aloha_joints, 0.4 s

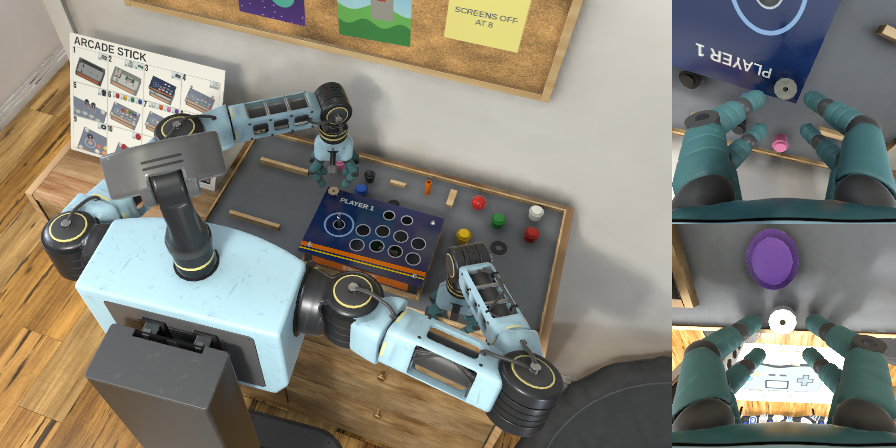R joints 85 109 -108 133 75 -72 118, 276 -405 27, 0 0 -100, -4 -100 0, 39, tips 19 -28 131, 19 27 131, -19 27 131, -19 -27 131. L joints 88 -9 -89 50 -93 90 162, 520 -83 118, 0 0 -100, -23 97 0, 34, tips 19 25 131, 19 -25 131, -19 -25 131, -19 25 131. Torso joints 814. Base. Camera -392 -354 1227, 57 17 -81, 26 -96 -1
[1.532, -0.162, -1.551, 0.867, -1.621, 1.564, 2.829, 0.30, 0.019, 0.025, 0.131, 0.019, -0.025, 0.131, -0.019, -0.025, 0.131, -0.019, 0.025, 0.131, 1.480, 1.909, -1.892, 2.328, 1.301, -1.258, 2.063, 0.35, 0.019, -0.028, 0.131, 0.019, 0.027, 0.131, -0.019, 0.027, 0.131, -0.019, -0.027, 0.131, 0.814, 0.000, 0.000, 0.000]

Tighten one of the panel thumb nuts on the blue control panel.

[1.532, -0.162, -1.551, 0.865, -1.621, 1.564, 2.828, 0.30, 0.019, 0.025, 0.131, 0.019, -0.025, 0.132, -0.019, -0.025, 0.132, -0.019, 0.025, 0.132, 1.479, 1.906, -1.894, 2.324, 1.300, -1.254, 2.064, 0.11, 0.019, -0.013, 0.131, 0.019, 0.015, 0.131, -0.019, 0.015, 0.131, -0.019, -0.016, 0.131, 0.814, 0.000, 0.000, 0.000]
